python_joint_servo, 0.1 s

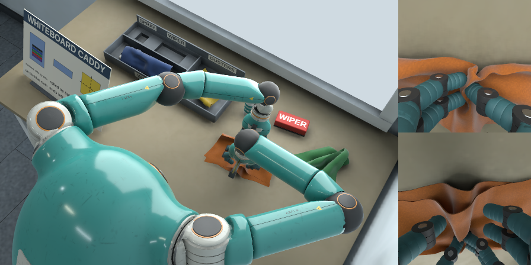R joints 92 63 -78 126 65 -72 -13, 444 -117 47, 24 13 -96, -20 98 8, 37, tips 0 -28 146, 12 27 146, -12 27 147. L joints 110 5 -90 33 -66 85 -32, 509 -105 20, -31 -5 -95, 17 -99 0, 0, tips 0 9 145, 12 -6 145, -12 -6 146. Torso joints 407. Base. Camera -176 -375 1264, 44 30 -85, 60 -80 3
right.servo_j([1.607, 1.105, -1.360, 2.202, 1.132, -1.255, -0.224])
right.gripper.move(0.037)
right.move_thumb(0.000, -0.028, 0.146)
right.move_index(0.012, 0.027, 0.146)
right.move_middle(-0.012, 0.027, 0.147)
left.servo_j([1.921, 0.086, -1.579, 0.573, -1.148, 1.486, -0.566])
left.gripper.move(0.000)
left.move_thumb(0.000, 0.009, 0.145)
left.move_index(0.012, -0.006, 0.145)
left.move_middle(-0.012, -0.006, 0.146)
torso.move(0.407)
base.move(0.000, 0.000, 0.000)

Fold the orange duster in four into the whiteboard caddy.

right.servo_j([1.590, 1.095, -1.369, 2.184, 1.111, -1.242, -0.231])
right.gripper.move(0.038)
left.servo_j([1.920, 0.085, -1.580, 0.571, -1.148, 1.485, -0.567])
left.move_thumb(0.000, -0.016, 0.130)
left.move_index(0.012, 0.012, 0.136)
left.move_middle(-0.012, 0.014, 0.136)
